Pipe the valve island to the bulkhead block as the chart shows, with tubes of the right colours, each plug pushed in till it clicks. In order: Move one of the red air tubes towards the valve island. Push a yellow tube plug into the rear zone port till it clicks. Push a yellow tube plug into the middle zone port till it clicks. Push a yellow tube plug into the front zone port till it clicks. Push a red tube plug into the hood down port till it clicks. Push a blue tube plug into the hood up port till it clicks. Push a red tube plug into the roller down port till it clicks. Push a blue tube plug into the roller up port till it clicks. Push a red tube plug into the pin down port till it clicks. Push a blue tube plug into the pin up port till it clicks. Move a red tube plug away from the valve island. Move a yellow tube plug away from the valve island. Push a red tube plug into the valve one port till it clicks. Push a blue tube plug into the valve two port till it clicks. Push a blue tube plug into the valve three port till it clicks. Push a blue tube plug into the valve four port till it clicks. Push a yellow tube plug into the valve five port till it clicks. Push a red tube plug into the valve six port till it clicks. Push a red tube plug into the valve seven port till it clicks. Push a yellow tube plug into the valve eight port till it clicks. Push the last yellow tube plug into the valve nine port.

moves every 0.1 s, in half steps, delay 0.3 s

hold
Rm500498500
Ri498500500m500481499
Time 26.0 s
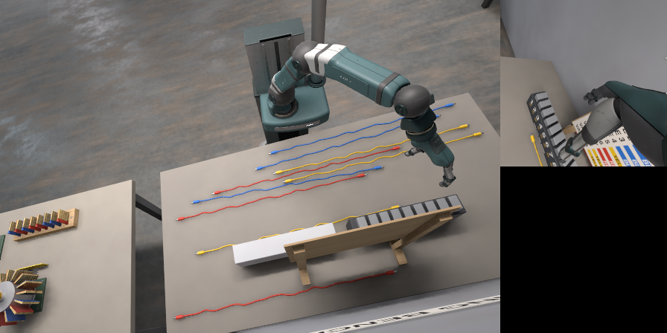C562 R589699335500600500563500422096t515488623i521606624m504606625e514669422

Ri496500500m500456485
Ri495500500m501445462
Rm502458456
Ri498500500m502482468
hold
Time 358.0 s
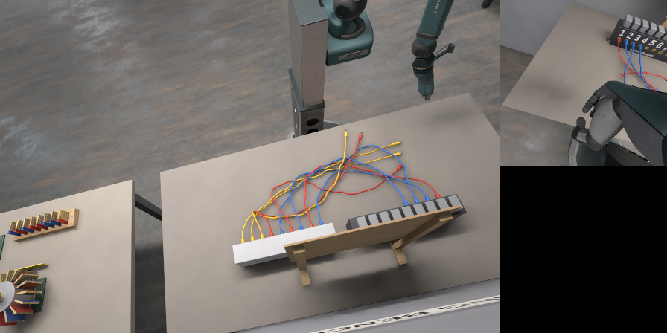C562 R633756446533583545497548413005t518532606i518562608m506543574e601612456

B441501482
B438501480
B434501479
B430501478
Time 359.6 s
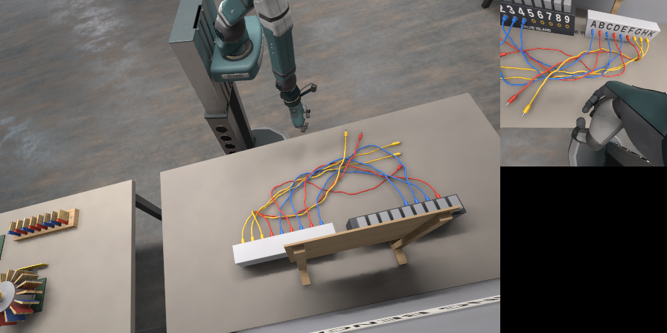C562 R510756422543583535476548416005t518532606i518562608m506543574e482612439

B456501486
B462501489
B469501491
B475500493
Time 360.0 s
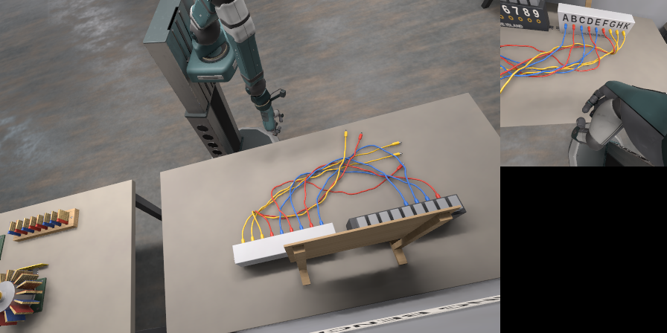C562 R483756420545583533471548417005t518532606i518562608m506543574e456612439

B482500495
B489500496
B496500497
B503500493
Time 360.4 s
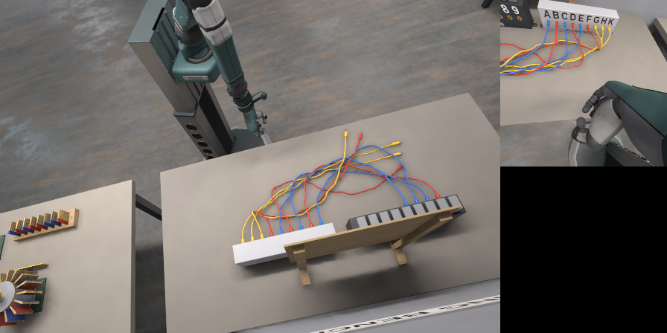C562 R467756420546583531468548418005t518532606i518562608m506543574e441612440

B510500483
B517500472
B523499461
B529499452
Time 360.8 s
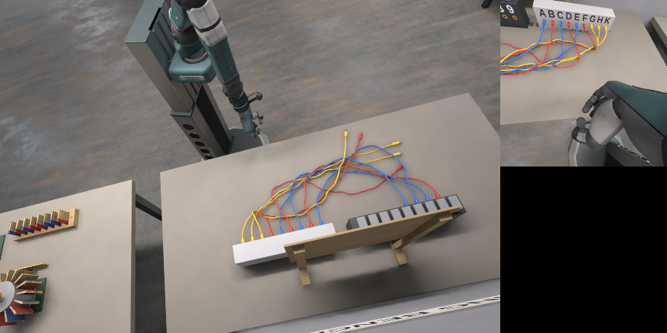C562 R464756420547583531468548419005t518532606i518562608m506543574e438612440

B534499444
R501500497 B539498437
B542497429
B545497425
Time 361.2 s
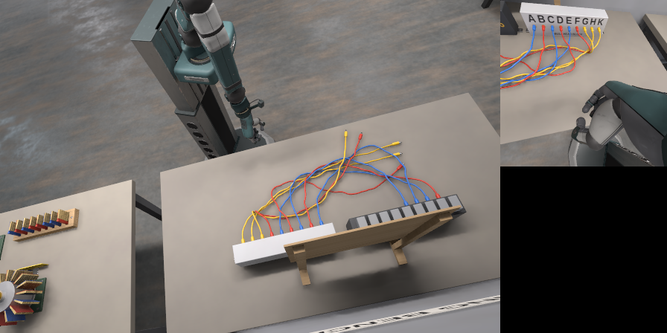C562 R465756410550583526459548422005t518532606i518562608m506543574e441612433

B548497423
R498500501 B550496419
B551496417
B550496419
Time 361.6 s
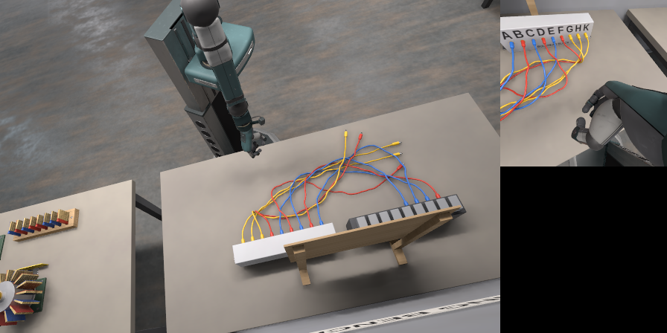C562 R465756392554583515445548432005t518532606i518562608m506543574e446612419

R499500498 B549496422
B546496425
B543497432
B539497439
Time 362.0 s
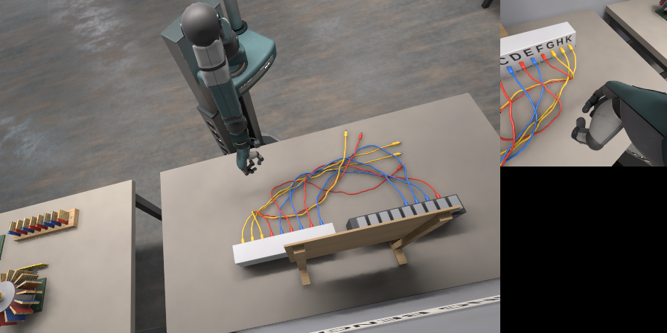C562 R460756370556583502430548448005t518532606i518562608m506543574e448612401

B535498445
B530498453
B525498462
R501500502 B518499472
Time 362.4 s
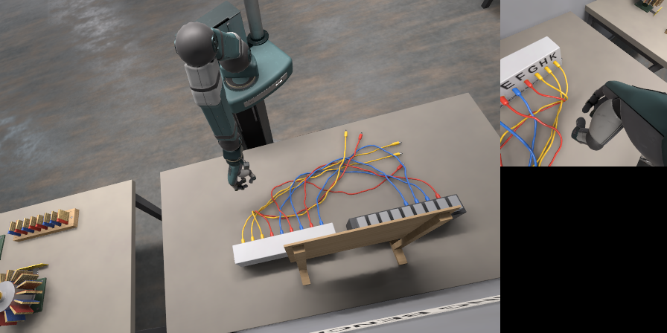C562 R451756352555583490420548464005t518532606i518562608m506543574e446612385

B511499483
B505499492
hold
hold
